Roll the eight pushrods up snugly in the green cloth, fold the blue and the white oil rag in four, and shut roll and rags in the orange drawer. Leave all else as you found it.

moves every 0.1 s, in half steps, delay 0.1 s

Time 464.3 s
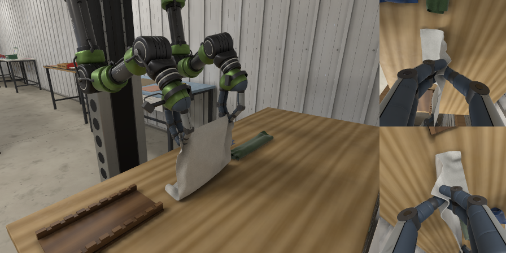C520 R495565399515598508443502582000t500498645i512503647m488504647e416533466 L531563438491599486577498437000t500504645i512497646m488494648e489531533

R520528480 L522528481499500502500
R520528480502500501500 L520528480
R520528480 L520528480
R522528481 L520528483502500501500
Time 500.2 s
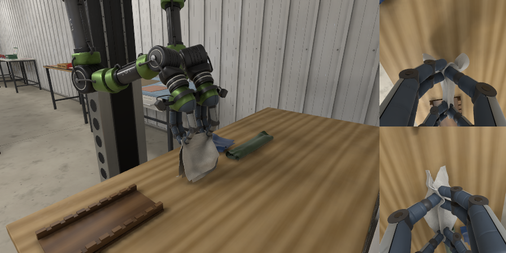C520 R494572417504600496432506573000t500489644i512502644m488501645e407535476 L512572432503600495553494415000t500511644i512498647m488497646e484531534

R491506506474502478500 L494506511472500481500
R491506506474502478500 L498506509470500480500
R491506506472502477500 L498508509470498480500
R494508505472502477500 L498508509470498480500
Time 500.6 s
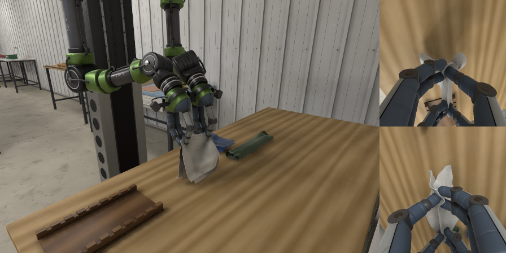C520 R494572418514598484434521573000t500489644i512502644m488501645e398535481 L512572433511598482552479417000t500511644i512498647m488497646e481533543

R494508505472502477500 L497508510470498480500
R494508505474502478500 L497508510472500481500
R491506506474502478500 L496508509473500482500
R491506506477500480500 L497506508475500484500
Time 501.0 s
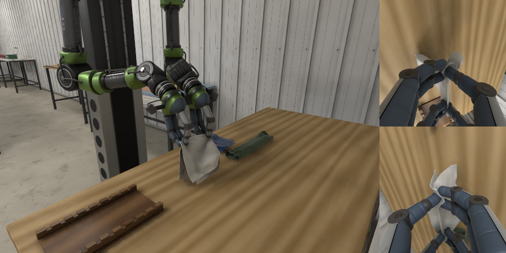C520 R494574418527591469440541568000t500489644i512502644m488501645e390534484 L511574433522591465549458424000t500511644i512498647m488497646e479535552

R494504505482500484500 L498504506480500487500
R495504504488500489500 L498504506484500491500
R496502502492500494500
hold
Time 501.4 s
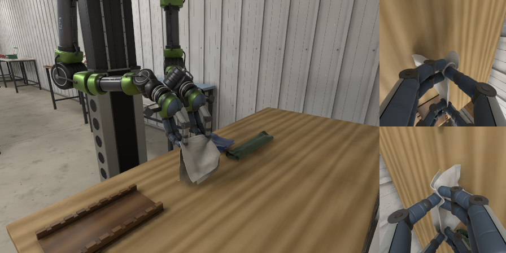C520 R493575419535584459445554563000t500489644i512501644m488501645e384533486 L511575434529584454546446429000t500510644i512498647m488497646e479535557

hold
hold
hold
hold
hold
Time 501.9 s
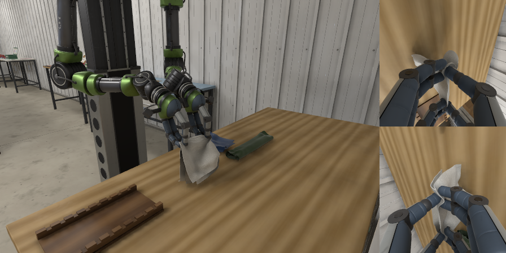C520 R493575419536583458445556562000t500489644i512501644m488501645e384532486 L511575434530583453545444430000t500510644i512498647m488497646e479535558

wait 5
R496500502 L501500506
R495502504 L500502507
R494506505498502499500 L498506509500498497500
R490510507 L494510511
R487514510 L492512514497500498500
R485514514498500499500 L490514517
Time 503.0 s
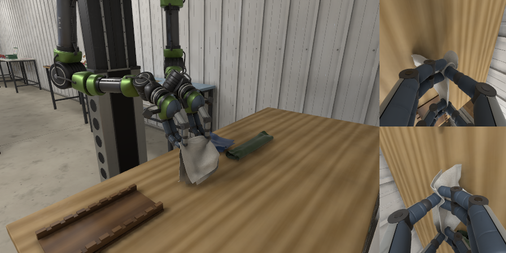C520 R493576419537583458446556562000t500489644i512501644m488501645e383532486 L511576434530583453545444431000t500510644i512498647m488497646e479535559

R481512518 L487512520498500499500
R479510522498500499500 L485510524
R478508523 L482508527
R476506525 L481506528
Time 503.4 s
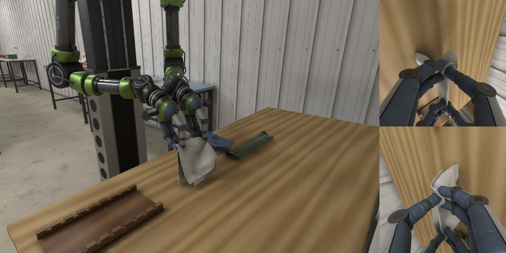C520 R491578422537582457446557562000t500489644i512501644m488501645e380532487 L509578437531582452544443431000t500510644i512498647m488497646e478535562

R476506525 L478506529
R474506525 L478506529
R475506524 L478508529
R476510525 L481510528
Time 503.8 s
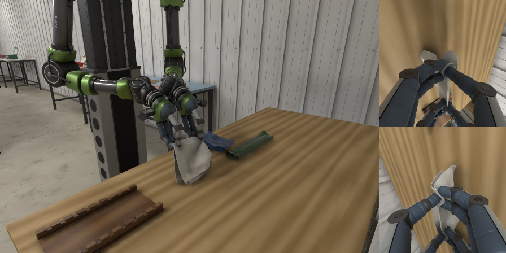C520 R487579425538582457446557562000t500489644i512501644m488501645e376530487 L505579441531582452544443431000t500510644i512498647m488497646e479535565

R478514523500502503500 L482514527502500501500
R478518523502502504500 L484516525503500502500
R479520522 L485520524
R479522522505500504500 L482522524505498504500
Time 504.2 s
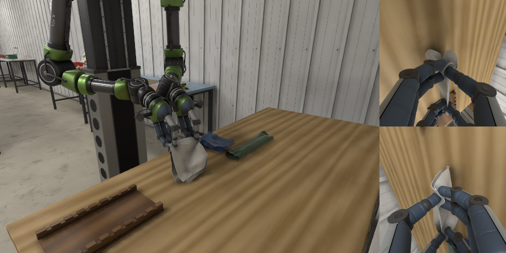C520 R484581429537583457446556562000t500489644i512501644m488501645e372529486 L502581444530582452544443431000t500510644i512498647m488497646e479534569

R479522522 L482524524
R479524522505500504500 L484524525506498502500
R479524522504500505500 L484524525506500502500
R479524522 L485522524
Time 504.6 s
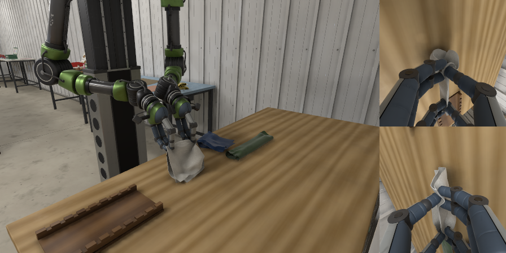C520 R481585433536584459445554563000t500489644i512501644m488501645e370528486 L499585448529584454546446430000t500510644i512498647m488497646e479534571

R480524520504502505500 L483524522505500504500
R480524520 L483524522
R480524520505500504500 L485524524505500504500
R480524520505500504500 L485524524
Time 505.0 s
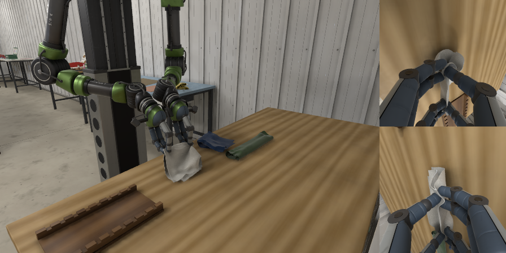C520 R479589436534586461444552565000t500489644i512501644m488501645e368528484 L496589451528586456546448428000t500510644i512498647m488497646e480534572

R480522520505500504500 L485522524506500502500
R481522518504500505500 L486522522
R482520517504500505500 L486520519505498504500
R484518515504502505500 L487520518505498504500
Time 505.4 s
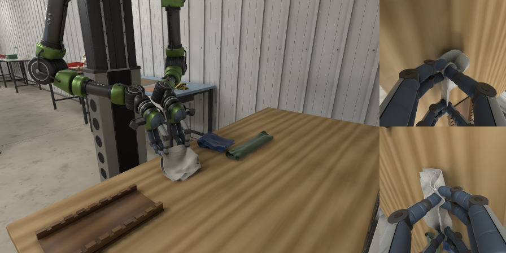C520 R476592439532587463443549566000t500489644i512501644m488501645e366527483 L494593454527587458547451427000t500510644i512498647m488497646e480534574

R485516514505502504500 L491518516505500504500
R486516512505500504500 L492516514505500504500
R487516510505500504500 L492514514506500502500
R487516510504500505500 L492514514506500502500
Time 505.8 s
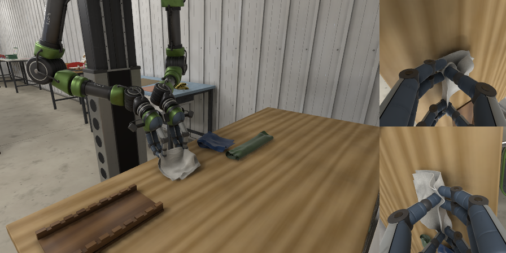C520 R474595442530589465442546567000t500489644i512501644m488501645e366527482 L492596456525588460548453426000t500510644i512498647m488497646e481533574

R487516510504500505500 L492514514506500502500
R487514510504500505500 L492516514505500504500
R490514510504502505500 L492514514505498504500
R490512510 L493514512505498504500
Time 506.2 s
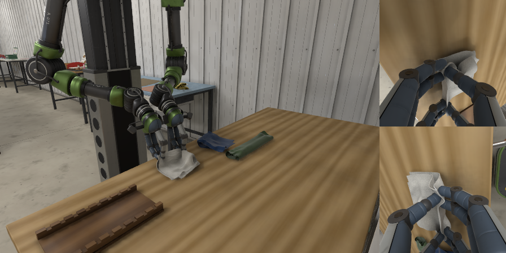C520 R472598443528590467441543568000t500489644i512501644m488501645e365527482 L490598458523590463548456424000t500510644i512498647m488497646e481533575

R492510507503500502500 L494510511
R494506505503500502500 L497508508503500502500
hold
hold
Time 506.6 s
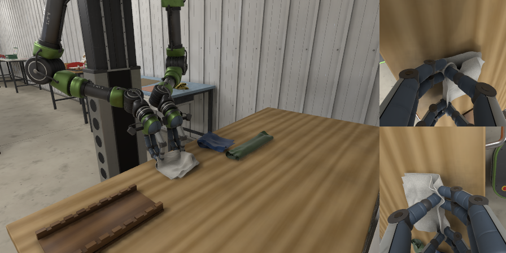C520 R472600445527591469440541569000t500489644i512501644m488501645e365527481 L489600459522591465550458424000t500510644i512498647m488497646e481533575

R497500500
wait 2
R495500504t500523487i500485491m500484491 L498500506t500475486i500520488m500518490
R491500506t500507495i500501498m500501498 L496500509t500492495i500502496m500501497
R488500509t500489501i500520502m500520502 L493500512t500511500i500482499m500482500
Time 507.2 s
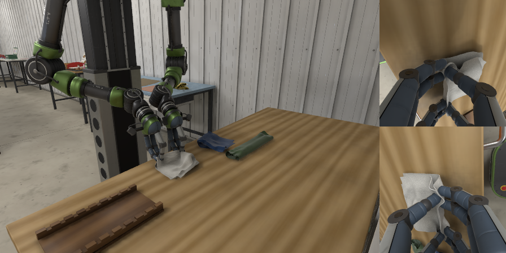C520 R471600445527592470440540569000t500489644i512502644m488501645e365527481 L489600460522591465550459423000t500510644i512498647m488497646e481533575

R490498510t500482502i500525502m500524502 L493500512t500519501i500478500m500477501
R490498510t500479503i500527502m500527502 L493500512t500522502i500473501m500474501
R492498511t500488502i500514501m500515501 L492498511t500513502i500484501m500485501
R492500511t500496500i500505500m500506500 L492498511t500504500i500493500m500494500
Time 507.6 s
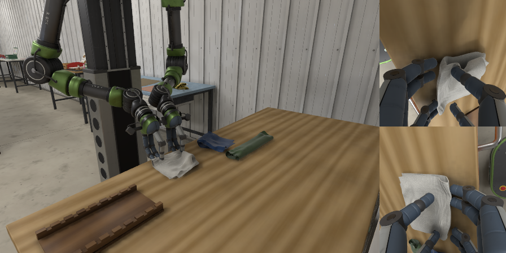C520 R470600446526592469440540569024t500478645i512519646m488518646e364526480 L488600461522591465550459423023t500522644i512483646m488481646e482533576

R492500511 L490498510i500499500
R490498513t500501500 L490500510t500499500
R490498513 L490500510
R492498511 L492500511
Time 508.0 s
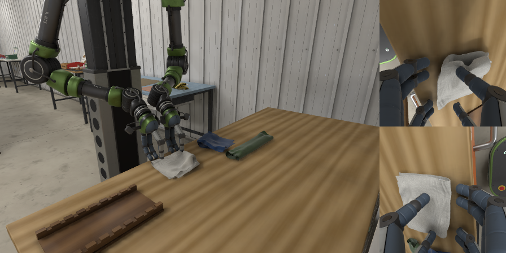C520 R468600448526592469440540569041t500471645i512528646m488528647e362526479 L487600463522591465550459423041t500529645i512472646m488471646e482533577

R492500511 L492500511
hold
hold
hold
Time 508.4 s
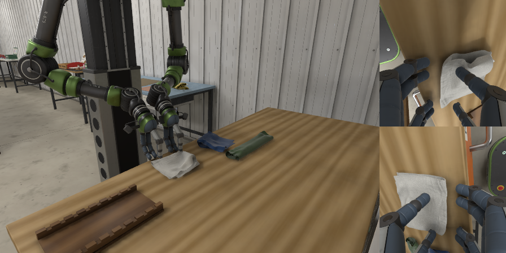C520 R467600450526591469440540569040t500471646i512528646m488528647e361525477 L485600465522591465550459423041t500529645i512472646m488471646e483533578

hold
L499498502
hold
hold
R500500503
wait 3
R500496500 L500496503
R500492500502500501500 L500492503503500500500
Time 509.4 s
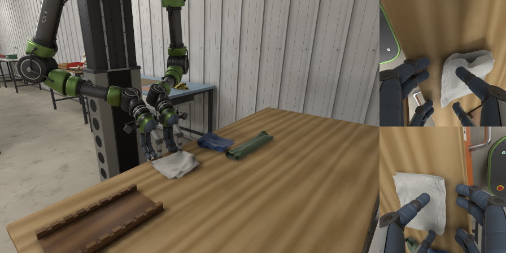C520 R467600450526592469440540569040t500471646i512528646m488528647e361525477 L485600465522591465550459423041t500529645i512472646m488471646e483533578

R499484502503500502500 L500484503506498502500
R499476502506502505500 L499478502506498505500
R498470503508502506500 L499470502508498506500
R499466502508502509500 L499466502510498507500
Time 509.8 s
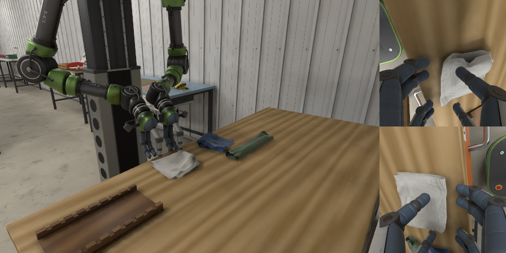C520 R467598450525592471440539570040t500471646i512528646m488528647e361525477 L485598465521592468550461423041t500529645i512472646m488471646e483533578

R498464496508504509500 L503464502510498507500
R498464489510504510500 L508464503511496508500
R496464475513506510500 L519464504513494510500
R497462460514508511500 L529462504514492511500
